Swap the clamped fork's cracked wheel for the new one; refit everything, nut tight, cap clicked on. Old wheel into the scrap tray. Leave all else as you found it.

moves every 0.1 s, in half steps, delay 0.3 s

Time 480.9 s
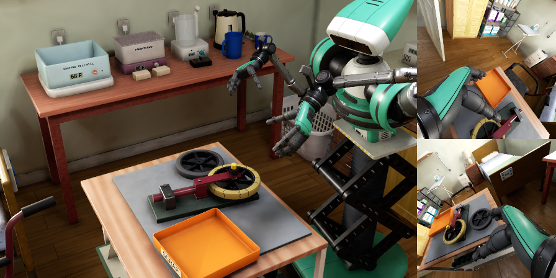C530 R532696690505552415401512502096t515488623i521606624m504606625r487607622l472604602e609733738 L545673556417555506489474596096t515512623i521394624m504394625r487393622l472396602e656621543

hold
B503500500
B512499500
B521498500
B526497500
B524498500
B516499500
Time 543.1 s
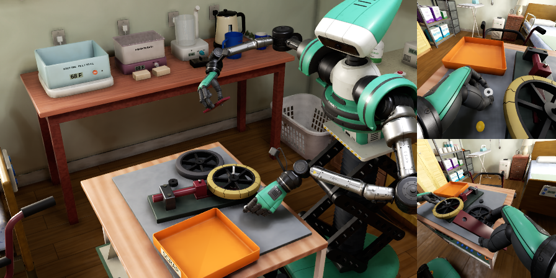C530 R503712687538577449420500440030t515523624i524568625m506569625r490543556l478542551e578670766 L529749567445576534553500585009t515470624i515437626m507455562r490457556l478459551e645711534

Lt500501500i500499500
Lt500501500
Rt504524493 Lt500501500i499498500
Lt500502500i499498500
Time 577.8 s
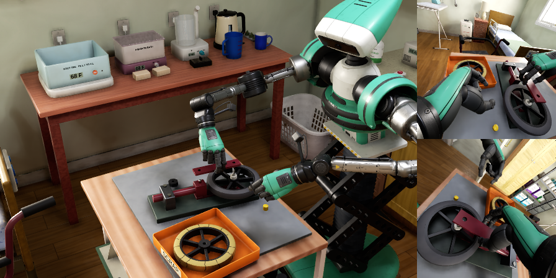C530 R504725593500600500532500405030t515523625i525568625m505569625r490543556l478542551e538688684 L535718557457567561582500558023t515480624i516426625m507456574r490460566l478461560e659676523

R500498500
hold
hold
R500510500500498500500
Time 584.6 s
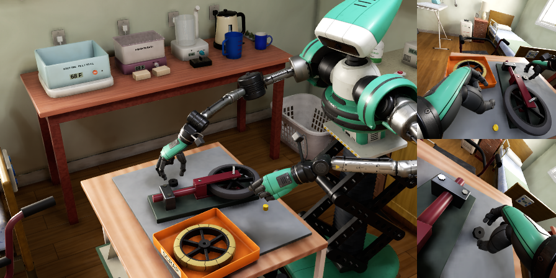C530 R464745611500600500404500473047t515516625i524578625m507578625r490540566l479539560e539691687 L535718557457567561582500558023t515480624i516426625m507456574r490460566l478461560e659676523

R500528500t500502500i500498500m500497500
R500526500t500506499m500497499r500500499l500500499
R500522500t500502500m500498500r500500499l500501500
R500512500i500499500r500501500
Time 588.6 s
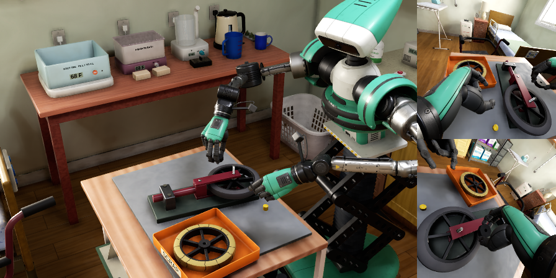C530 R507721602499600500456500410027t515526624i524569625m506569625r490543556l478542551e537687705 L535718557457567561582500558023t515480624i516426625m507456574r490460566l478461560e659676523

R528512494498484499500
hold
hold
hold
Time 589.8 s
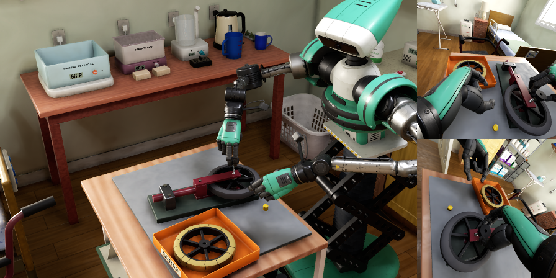C530 R519722599500600500479500402028t514525624i523568625m507568625r490543556l478542551e537690705 L535718557457567561582500558023t515480624i516426625m507456574r490460566l478461560e659676523

R500516500
R500516500
R499516502
R500516500
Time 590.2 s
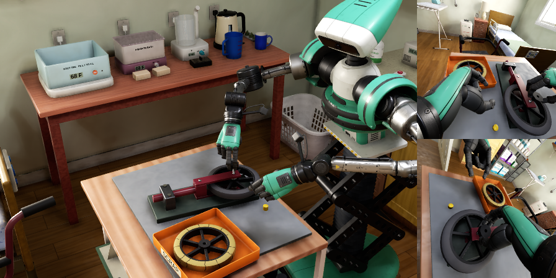C530 R519726599500600500479500402028t514525624i523568625m506568625r490543556l478542551e538691705 L535718557457567561582500558023t515480624i516426625m507456574r490460566l478461560e659676523

R500516500502506501500t503521494
R500510500502534501500
R499504502500564500500e499498497
R501500503500580500500
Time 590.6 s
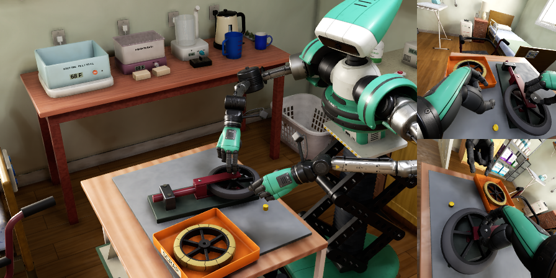C530 R519730599500600500478500402028t514525624i523568625m506568625r490543556l478542551e538693705 L535718557457567561582500558023t515480624i516426625m507456574r490460566l478461560e659676523

R499500502500584500500
R500502500501586498500
R500502500501582498500t502515496i499492498m500492498
R500500500500554500500t501505499i500497499m500497499
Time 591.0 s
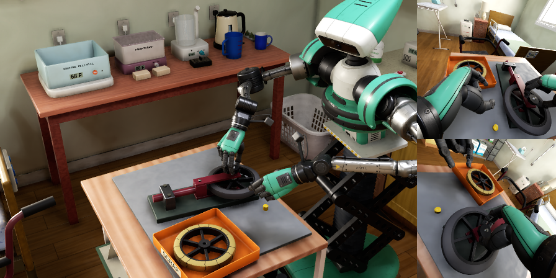C530 R519731599500600500439500421027t515526624i524568625m506568625r490543556l478542551e538693704 L535718557457567561582500558023t515480624i516426625m507456574r490460566l478461560e659676523

Rt500499500i500501500m500501500
Rt500499500i500502500m500501500
Rt500499500i500502500m500502500
Rt500498500i500503500m500503500
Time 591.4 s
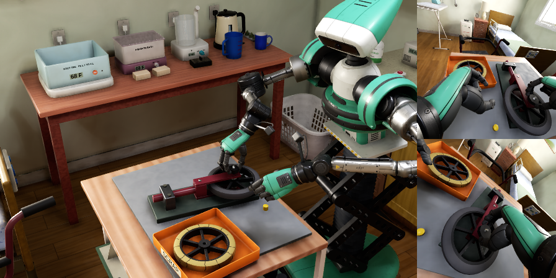C530 R518731599500600500410500456029t515525624i524568625m507569625r490543556l478542551e539695696 L535718557457567561582500558023t515480624i516426625m507456574r490460566l478461560e659676523

Rt500494500i500506500m500506500r500499501l500499501
Rt500490500i500509500m500509500r500499502l500500503
Rt500492500i500506500m500507500r500498506l500499503
Rr500499504l501497504
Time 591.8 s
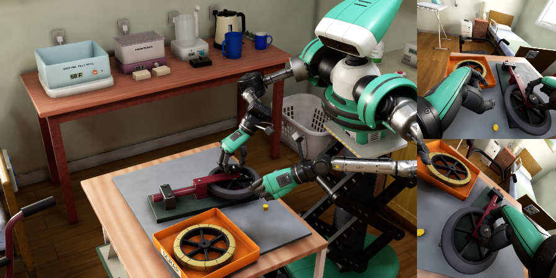C530 R518731599500600500410500456034t514523624i524572625m507571625r490543556l478542551e539695695 L535718557457567561582500558023t515480624i516426625m507456574r490460566l478461560e659676523

Ri500501500r500497504l501498505
Rt501500500r500498503l500500503
Rr500499503l500501503
Rl501500502
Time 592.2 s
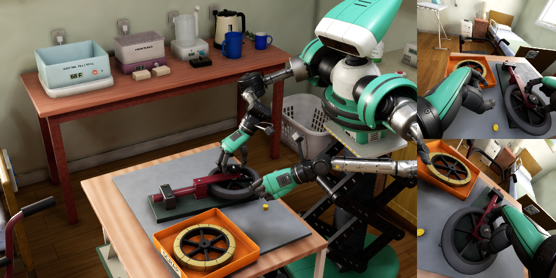C530 R518731599500600500410500456050t514514624i524579625m507579625r490541561l478539555e539695695 L535718557457567561582500558023t515480624i516426625m507456574r490460566l478461560e659676523

Rr500500502l501500501
Rr500501502l501500501
hold
R498500496
R485500476500496500500
R471498452500492500500e497486460
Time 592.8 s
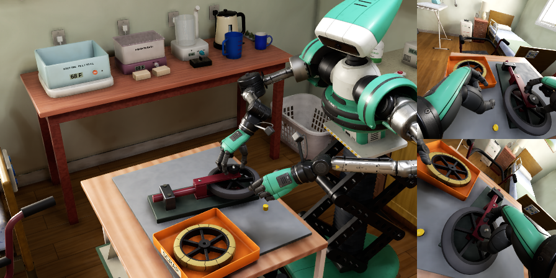C530 R518731599500600500410500456050t515514624i524579625m507579625r490540565l479539559e539695695 L535718557457567561582500558023t515480624i516426625m507456574r490460566l478461560e659676523

R464498453500490500500e499484461
R463498469499492502500e498488477
R460498495499492502500t498509500
R459500519499490502500t496511499
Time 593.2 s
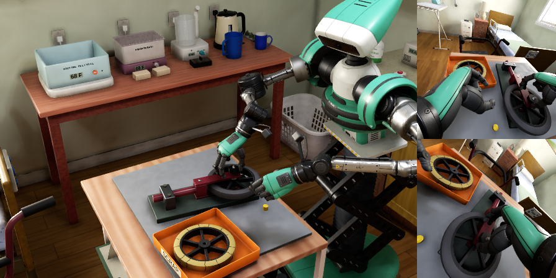C530 R515731593500600500412500453057t515507625i524579625m507579625r490540566l479540560e539694691 L535718557457567561582500558023t515480624i516426625m507456574r490460566l478461560e659676523

R466500537500490500500t492510499
R483502548500490500500t489505499
R508504546500488500500t488497500
R528504530500488500500t492493501
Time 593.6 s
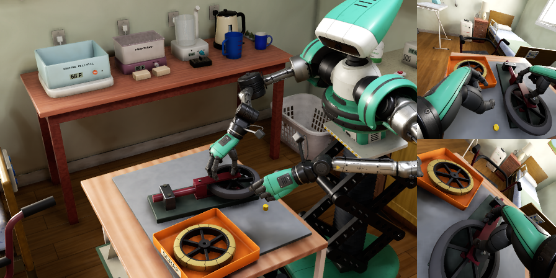C530 R508730591500600500415500448046t524519624i524579625m507579625r490540566l479540560e538692689 L536718556457567561582500558023t515480624i516426625m507456574r490460566l478461560e659676523

R540500505500490500500t498493501
R543500482500490500500t502494501
R533500464500490500500t506494501
R523500453500490500500t511496501
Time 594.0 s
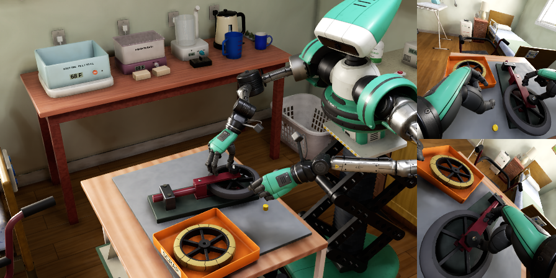C530 R510731599500600500419500442045t510519624i524579625m507579625r490540566l479540560e538693698 L535718557457567561582500558023t515480624i516426625m507456574r490460566l478461560e658676523

R503500452500490500500t515502501
R480500461500490500500t514511501
R460500484498492499500t509515500e498488492
R455500506497492501500t502516500
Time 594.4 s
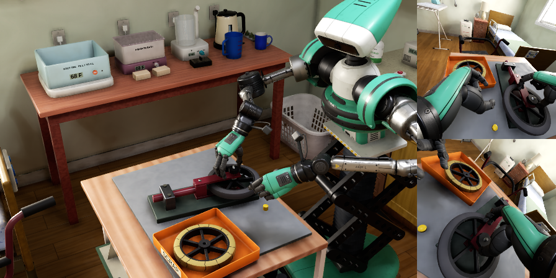C530 R516731593500600501423500436062t510503624i524579625m507579625r490540566l479540560e539694695 L535718557457567561582500558023t515480624i516426625m507456574r490460566l478461560e658676523

R464500529499492502500t497510500
R477500542499490502500t495505500
R499502542500490500500t492498501
R520504535500490500500t490492501
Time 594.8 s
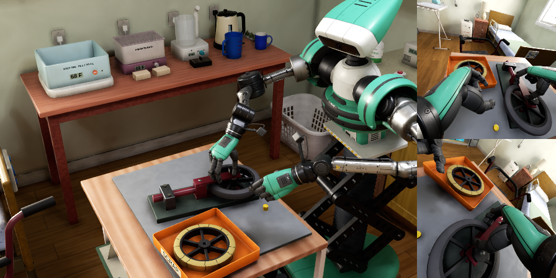C530 R510731590500600500428500431046t527518624i524579625m507579625r490540566l479540560e538692691 L535718556457567561582500558023t515480624i516426625m507456574r490460566l478461560e659676523

R538504515500490500500t491487501
R549504494500490500500t495484501
R545502472500490500500t500484501
R536502456501490498500t507487501
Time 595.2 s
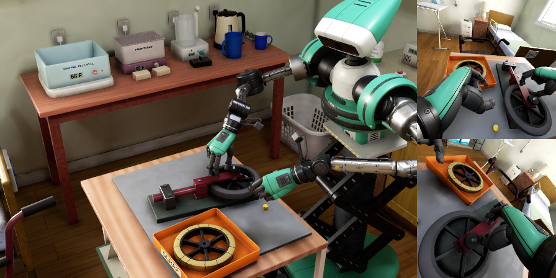C530 R510731597500600500432500427037t515527623i524579625m507579625r490540566l479540560e538693699 L535718557457567561582500558023t515480624i516426625m507456574r490460566l478461560e659676523

R513502454500490500500t513495502
R489502459500490500500t514505502
R468502476500492500500t510511501
R456502495497492501500t504516500
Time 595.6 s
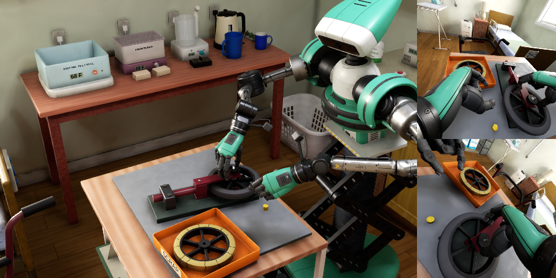C530 R517731593500600501438501422062t506502623i524579625m507579625r490540566l479540560e538694697 L535718557457567561582500558023t515480624i516426625m507456574r490460566l478461560e659676523

R456502519497490501500t498518500e495492518
R464502536499490502500t491517500
R482502546501490503500t484511500
R505504544502488501500t484498501
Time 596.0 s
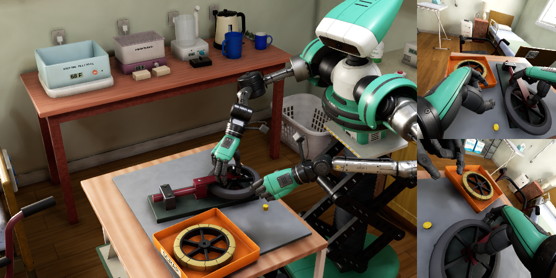C530 R513731588501600500443500418058t530506624i524579625m507579625r490540566l479540560e539693692 L536718556457567561582500558023t515480624i516426625m507456574r490460566l478461560e659676523

R530506527500488500500t487490501
R546504506500488500500t492485502
R550502482500490500500t497483502
R544502466501490498500t505485502
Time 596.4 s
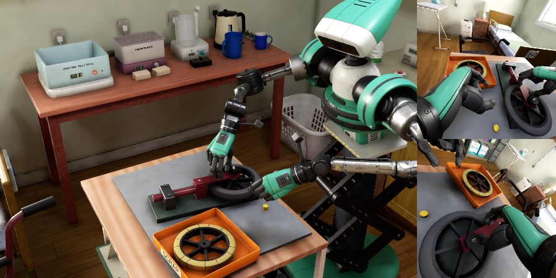C530 R510731595500600500448500414034t515530622i524579625m507579625r490540566l479540560e538692699 L535718557457567561582500558023t515480624i516426625m507456574r490460566l478461560e659676523

R526504457501490498500t510491502
R503504454498490499500t516502502
R478502464498490499500t518511502
R458504480497490501500t513519501
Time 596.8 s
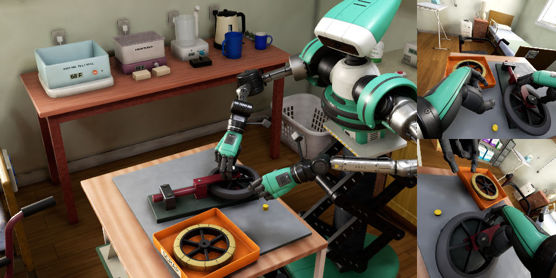C530 R518731593500600501455500411061t499503622i524579625m507579625r490540566l479540560e538693699 L535718557457567561582500557023t515480624i516426625m507456574r490460566l478461560e658676523

R452504504499492502500t502521500
R458504527499492502500t497519500
R474504543499490502500t490513500
R496504546499488502500t488501501e499498542
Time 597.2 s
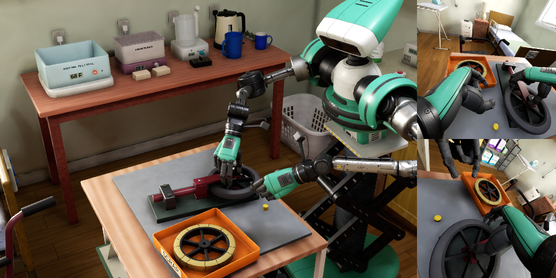C530 R515731587501600500461500408059t530505624i524579625m507579625r490540566l479540560e538693693 L536718556457567561582500558023t515480624i516426625m507456574r490460566l478461560e659676523

R523506534500488500500t489491502
R542506520502488501500t486482503
R548506500503490499500t487472504
R547504487501490498500t493464505
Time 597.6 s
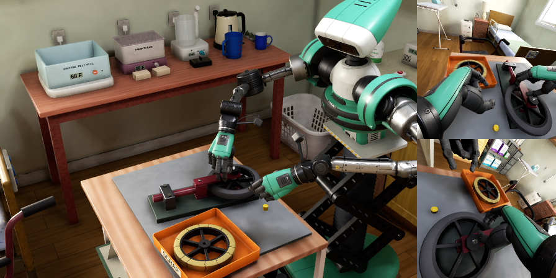C530 R512731593500600499467499406027t524537620i524579625m507579625r490540566l479540560e538693698 L535718556457567561582500558023t515480624i516426625m507456574r490460566l478461560e659676523

R533504476501490498500t498459505
R518504473501490498500t503457504 L504496505499500502500
R497506479501490498500t510458503 L503496502
R477506492501492498500t516462502
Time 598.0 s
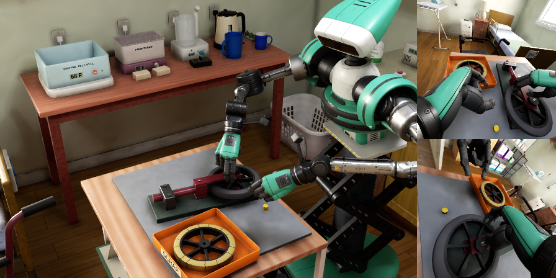C530 R518731591499600499474499403027t501537618i524579625m507579625r490540566l479540560e538693698 L535719556457567561582500558023t515480624i516426625m507456574r490460566l478461560e659676523

R466506511501494498500t520466500
R467508529501494498500t521470498
R480508545500494500500t518473497
R501508553500492500500t516476497
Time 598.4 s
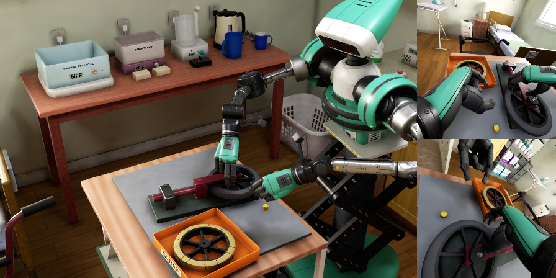C530 R516731586500600500482500402050t505514624i524579625m507579625r490540566l479540560e538692692 L535718556457567561582500558023t515480624i516426625m507456574r490460566l478461560e659676523

R530506560t514483497
R549502561t514488497e501504568
R537498541t502505500e500500548
Rt491517502
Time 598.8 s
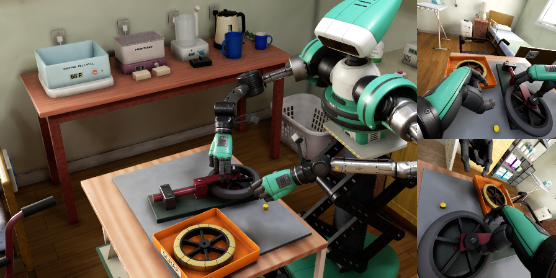C530 R512731592499600500488499401057t516507625i524579625m507579625r490540566l479540560e538693696 L535718556457567561582500558023t515480624i516426625m507456574r490460566l478461560e659676523

Rt488517502
hold
Rt496506500
hold
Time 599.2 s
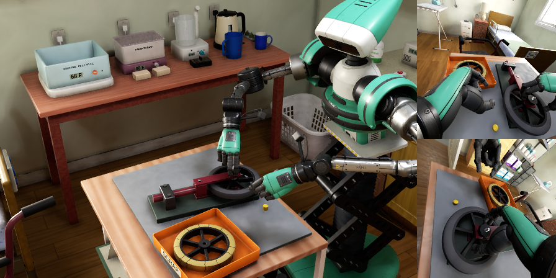C530 R519732600500600500488500401059t521506624i524579625m507579625r490540566l479540560e539694705 L535718557457567561582501558023t515480624i516426625m507456574r490460566l478461560e659676523

R501498503
R501498503
hold
hold
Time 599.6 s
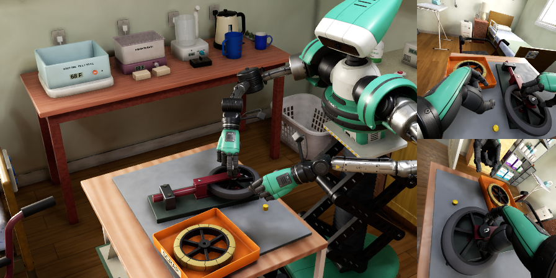C530 R518732599500600500488500401050t515514624i524579625m507579625r490540566l479540560e538694705 L535718557457567561582501558023t515480624i516426625m507456574r490460566l478461560e659676523

hold
Lt499503501i499496501
Lt499513502i499485502
Lt500524500i500475500
Lt500527498i500475498
Lt501521497i501482497
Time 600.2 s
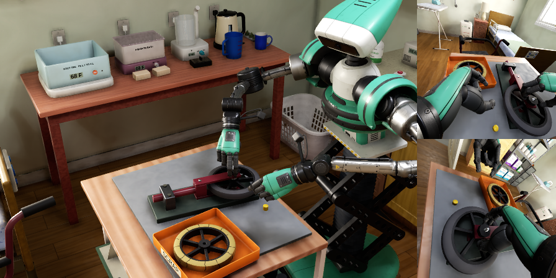C530 R518731600500600500487500401050t515514624i524579625m507579625r490540566l479540560e538693705 L535718557457567561582500558026t515482625i515424626m507456574r490460566l478461560e659676523

hold
hold
hold
R501498498500508500500
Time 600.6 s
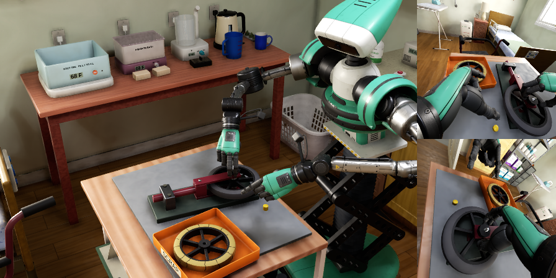C530 R518731600500600500487500401050t515514624i524579625m507579625r490540566l479540560e538693705 L535718557457567561582500558069t515510624i515396624m507456574r490460566l478461560e659676523

R503500499500516500500t500502500i500498500m500497500
R503500499500520500500t500503500m500498500
R502500501500518500500t500514499i499493500m500493499r500500498l500500498
R502500501500512500500t500503500i500497500m500498500r500500501l500499500
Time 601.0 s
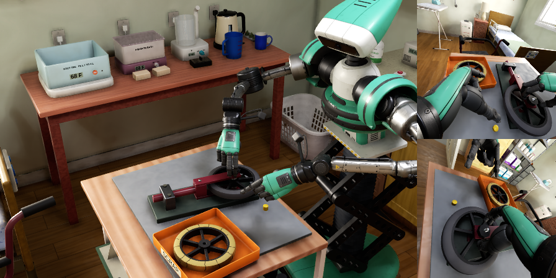C530 R519731599500600500484500401050t515514624i524579625m507579625r490540566l479540560e538693705 L535718557457567561582500558072t515513623i515395624m507456574r490460566l478461560e659676523

Rt500510499i499495500m500494499r500500499l500500499
Rt500495500i500501500m500501500r500500501l500500501
Rt499500500i500498500m500498500
Rt500502501i501496501m500496501
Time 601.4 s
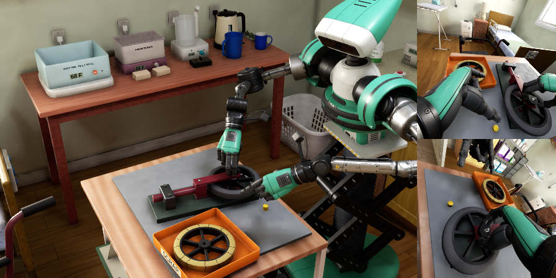C530 R519731600500600500474500404037t515522624i524574625m507574625r490540565l479539559e539694706 L535718557457567561582500558072t515513623i515395624m507456574r490460566l478461560e659676523

Rt500503500i500496500m500496500
Rt500504500i500495500m500495500
Rt500505500i500494500m500501500
Rt500505499i500497499m500497499
Rt501515496i499493498m499493497r500501498l501500498
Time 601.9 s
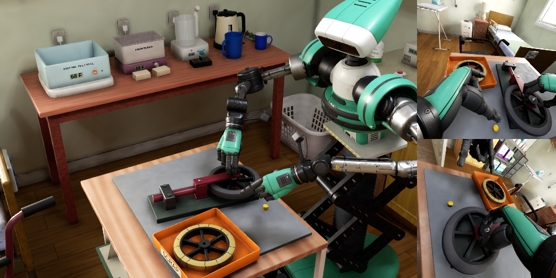C530 R519731599500600500474500404031t515524624i524570626m507570625r490540566l478539560e539694706 L535718557457567561582500558072t515513623i515395624m507456574r490460566l478461560e659676523

Rt502523493i498489497m499488496r500500497
Ri498488497l501500497
Ri498487497m500489497r500500497
R500498500r500500497l501500498
Ri499488497l500500498
Rr500500497l500500498
R500498500500502500500
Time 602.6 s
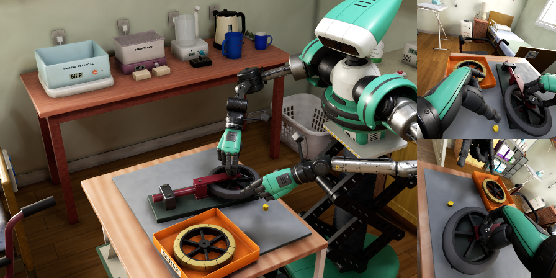C530 R519732599500600500474500404027t515527624i523569625m506569625r490540563l479539557e539694706 L535718557457567561582500558072t515513623i515395624m507456574r490460566l478461560e659676523

R500498500500516500500r500501497l500501498
R500500500500530500500
R500500500500538500500
R499500502500538500500t505525491i498487496m499488495r500501498l500501498
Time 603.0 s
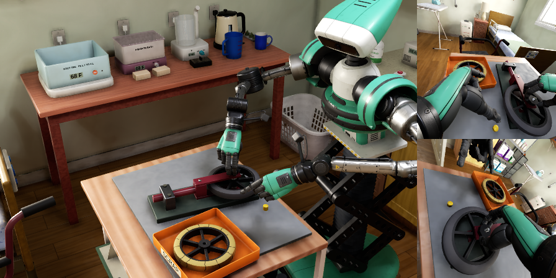C530 R519732599500600500472500404027t515526624i524568625m506569625r490540559l479540554e539694706 L535718557457567561582500558072t515513623i515395624m507456574r490460566l478461560e659676523

R497500501500538500500t508528490i497486496m499486495
R496500502503538499500t511531488i497485495m499484494
R496498502503532499500t513531488r499501499
R496500502502522501500t514531488
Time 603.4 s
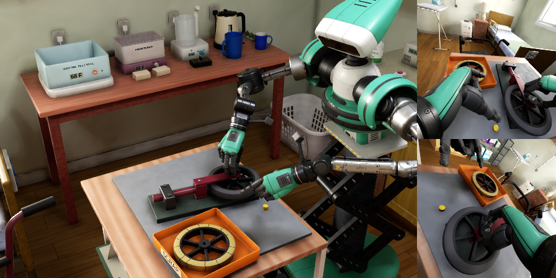C530 R519732599500600499449499414026t509527624i525567625m507569625r490541557l478541552e539695705 L535718556457567561582500558072t515513623i515395624m507456574r490460566l478461560e659676523

R496500502500516500500t515531488r499502499
R498500503500514500500
R495500504500516500500
R496500502502516501500t516531488
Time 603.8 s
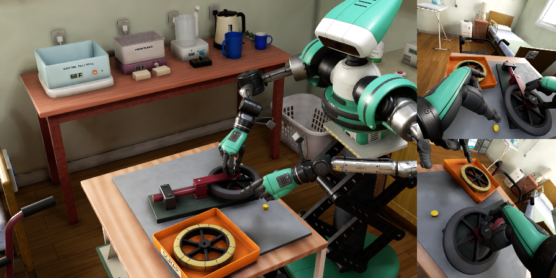C530 R519731599500600500435500424025t508527623i525566625m507569625r490542556l478541551e539695703 L535718556457567561582500558072t515513623i515395624m507456574r490460566l478461560e659676523

R500500500500500500500
Rt518532487
hold
Rt519532487m498483493
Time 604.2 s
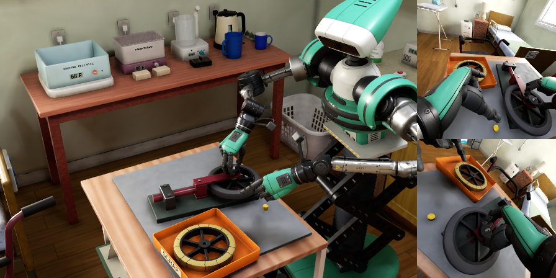C530 R519731599499600500429499430025t508527623i525566625m507569625r490543556l478541551e539696702 L535718556457567561582500558072t515513623i515395624m507456574r490460566l478461560e659676523

hold
Rt515530489i497487496m498485494
Rt509514497i498494498m500493498
Rt499500500i500501500m501500500
Rt500499500m501501500
Rt501498500i500502500m500502500
Rt502498500i500502500m500502500
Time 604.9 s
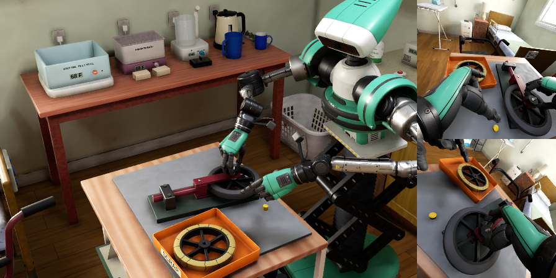C530 R519731599500600499431499427027t508527624i525567625m507570625r490543556l478541551e539696702 L535718557457567561582500558072t515513623i515395624m507456574r490460566l478461560e659676523

Rt502497500i500504500m500504500
Rt505489500i499510500m499508500r500498504l500499502
Rt505489500i499510500m499508500l501498505
Rt505493500m499505500r500498507l500499504
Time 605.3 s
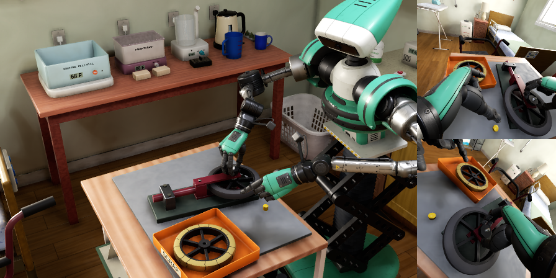C530 R519732599500600499431499428032t508524624i525569625m507572625r490543556l478541551e539696702 L535718557457567561582500558072t515513623i515395624m507456574r490460566l478461560e659676523

Rm500501500r500500504
Rt502500501m500499500r500500502l500500502
Rr500500502
hold
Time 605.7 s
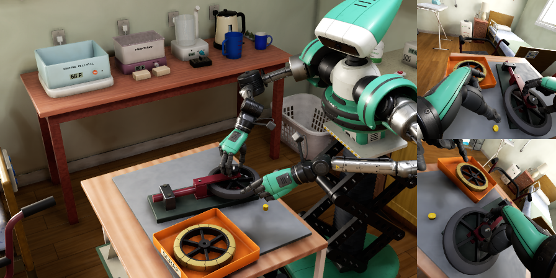C530 R519732599500600499431499428051t514514624i524579625m506580625r490541561l478540555e539696702 L535718557457567561582500558072t515513623i515395624m507456574r490460566l478461560e659676523

Rr500500502l501500502
Rr500500502
hold
Rl500500501
Rr500499501
hold
hold
R500500500l501499501
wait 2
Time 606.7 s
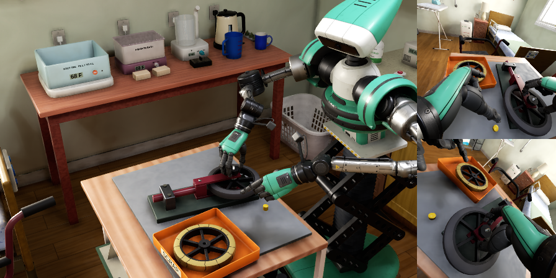C530 R519732599500600499431499428050t515514625i524579625m507579625r490540566l478539559e539696702 L535718557457567561582500558072t515513623i515395624m507456574r490460566l478461560e659676523

R500500500500488500500
R499498502500476500500
R499498502500470500500
R497498501500470500500t500503500i500497500m500497500
R497498501500470500500t500505499i500498500m500498499
R499498502500474500500t501517497i499492499m500492498r500501498l500501498
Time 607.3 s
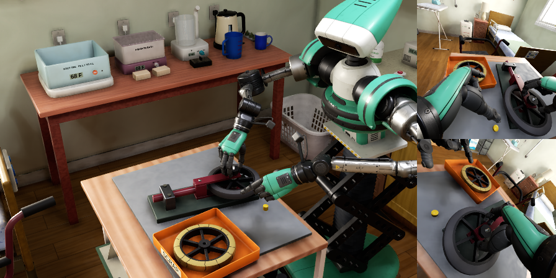C530 R519732599500600500439500421050t515514625i524579625m507579625r490540566l479539560e539696703 L535718557457567561582500558072t515513623i515395624m507456574r490460566l478461560e659676523

R500500500500484500500t500501500i499500500m500499500r500501500l500501500
R500500500t501512498i499494499m500493499r500500499l500500499
Rt500494501i500501501m500502501r500500501l500500501
Rt500499501i501499501m500499501
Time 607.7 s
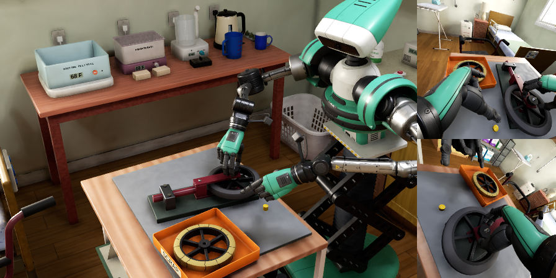C530 R519732599500600500455500411036t515523623i524574625m507574624r490540565l479539559e539695705 L535718557457567561582500558072t515513623i515395624m507456574r490460566l478461560e659676523

Rt500496501i501497501m500497501
Ri500495500
Rt500499500i500494500m500495500
Ri500494500m500495500
Ri500494500m500499500
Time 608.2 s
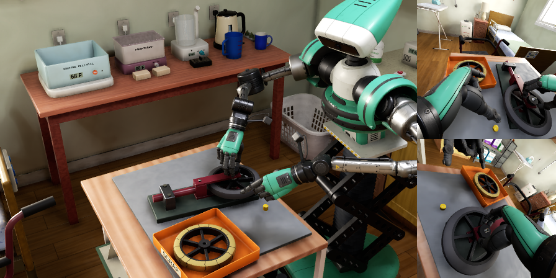C530 R519732599500600500456500410037t515521625i524573626m507573625r490540566l478539559e539695705 L535718557457567561582500558072t515513623i515395624m507456574r490460566l478461560e659676523

Rt500505499i500498499m500498499
Rt501517496i499493497m499493497r500500498l501500498
Rt502530491i498486495m499486494r500500497
Rt504537485i497481493m499482492l501500497
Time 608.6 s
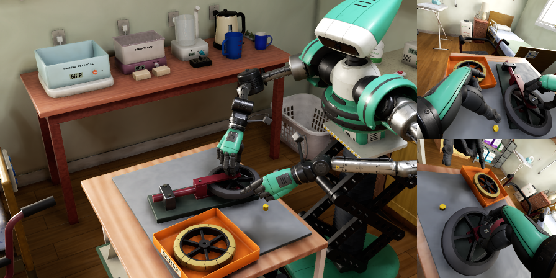C530 R519732599500600500456500410033t515520625i524567626m507569626r490540566l478539560e539695705 L535718556457567561582500558072t515513623i515395624m507456574r490460566l478461560e659676523

Rt504535486r500500497
Rt504535486i497479493m500482492r500500497l501500498
Rl501500498
Rr500500497l500500498
Rl500500498
